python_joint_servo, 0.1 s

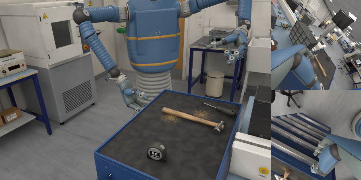R joints 101 43 22 106 -56 29 153, 714 -274 918, 78 62 0, 0 0 -100, 44, tips 26 40 198, 37 110 200, 7 110 199, -22 111 194. L joints 118 41 37 93 51 -13 -34, 813 140 1209, 3 -94 -34, -95 -13 27, 110, tips 26 18 196, 27 -167 197, 11 -70 120, -18 -64 107. Torso joints 400. Camera 1835 -560 1540, -89 18 -42, 22 97 -5
right.servo_j([1.766, 0.758, 0.376, 1.844, -0.971, 0.504, 2.677])
right.gripper.move(0.044)
right.move_thumb(0.026, 0.040, 0.198)
right.move_index(0.037, 0.110, 0.200)
right.move_middle(0.007, 0.110, 0.199)
right.move_ring(-0.022, 0.111, 0.194)
left.servo_j([2.062, 0.724, 0.647, 1.628, 0.882, -0.225, -0.593])
left.gripper.move(0.110)
left.move_thumb(0.026, 0.018, 0.196)
left.move_index(0.027, -0.167, 0.197)
left.move_middle(0.011, -0.070, 0.120)
left.move_ring(-0.018, -0.064, 0.107)
torso.move(0.400)

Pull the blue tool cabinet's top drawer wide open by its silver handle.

right.servo_j([1.742, 0.728, 0.428, 1.809, -0.917, 0.473, 2.650])
right.gripper.move(0.033)
right.move_thumb(0.026, 0.048, 0.198)
right.move_index(0.037, 0.101, 0.200)
right.move_middle(0.007, 0.103, 0.200)
right.move_ring(-0.022, 0.103, 0.194)
left.servo_j([2.062, 0.723, 0.647, 1.628, 0.882, -0.225, -0.593])
left.move_thumb(0.026, 0.017, 0.196)
left.move_middle(0.011, -0.070, 0.121)
left.move_ring(-0.018, -0.065, 0.108)
